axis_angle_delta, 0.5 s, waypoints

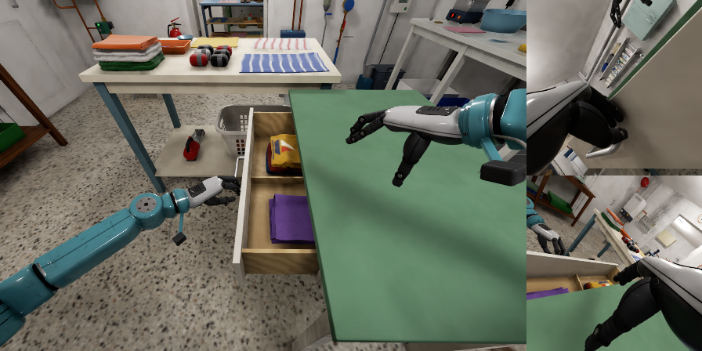R 505 -209 968, 21 15 -97, 79 55 26, 96, tips 15 -12 123, 21 102 126, 4 106 126. L 586 86 751, 39 -57 -72, -40 60 -69, 12, tips 15 -33 125, 21 -60 126, 4 -61 125. Base. Head 0 46. Camera 214 1 1218, 70 0 -72, 0 -100 0

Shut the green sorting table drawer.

right position: 0.0 0.0 0.0; thumb: 0.0 0.1 0.0; index: 0.0 0.4 -0.2; middle: 0.0 0.0 0.0
left position: -0.1 -5.5 0.0; rotation: -0.38 0.12 -0.92 0.1; gripper: 1.5; thumb: 0.0 0.0 -0.1; index: 0.0 -0.5 0.1; middle: 0.0 0.0 0.0
base: 0.0 0.0 0.0
head: -0.1 -0.1
